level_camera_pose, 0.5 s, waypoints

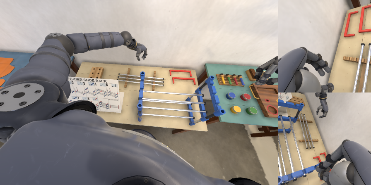R 430 298 197, 0 100 1, -64 -1 77, 0, tips 14 41 124, 24 47 125, 6 51 124, -10 41 61, -21 40 55. L 16 559 573, -1 100 -1, -80 -1 -60, 22, tips 15 -29 124, 24 -65 125, 7 -65 125, -10 -40 66, -22 -39 59. Base. Head 25 63. Camera 821, 0 89 45, 100 0 0
R608575299500600501436499577000t500500500i500500500m500500500r500500500l500500500 L504640393499600499420499440022t500500500i500500500m500500500r500500500l500500500 B500500500 E500500

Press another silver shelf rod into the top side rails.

Rt500503499i501503501m500499500l501501500 L504670394500600500463500407021
